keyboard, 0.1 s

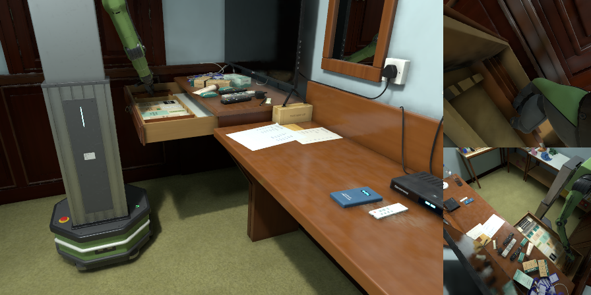R -472 502 2094, 27 88 38, -44 -24 86, 13, tips 14 33 124, 24 61 125, 6 61 125, -10 40 66. Base. Camera 1226, 0 39 92, 100 0 0

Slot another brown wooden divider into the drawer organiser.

-
